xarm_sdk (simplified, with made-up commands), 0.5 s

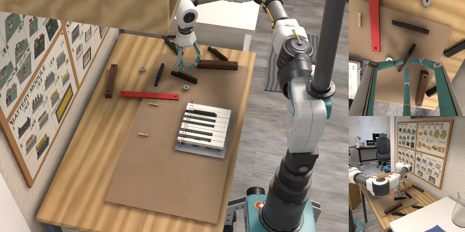R 433 -421 77, 0 0 -100, -46 -89 0, 25, tips 0 -19 199, 16 9 199, -16 9 199. Base. Camera 419 1043 1513, 3 -64 -77, -100 -3 -1
arm.set_servo_cartesian([432.9, -420.7, 77.2, 179.9, -0.1, -27.6])
arm.set_gripper_position(120)
arm.move_thumb(0.0, -19.3, 199.4)
arm.move_index(16.0, 9.2, 199.0)
arm.move_middle(-15.8, 9.3, 199.1)
base.move(0.0, 0.0, 0.0)

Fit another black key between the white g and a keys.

arm.set_servo_cartesian([431.9, -419.9, 52.1, 179.9, -0.1, -27.6])
arm.set_gripper_position(119)
arm.move_thumb(0.0, -19.2, 199.4)
arm.move_index(16.2, 9.3, 199.0)
arm.move_middle(-16.2, 9.4, 199.1)
base.move(0.0, -0.1, 0.0)
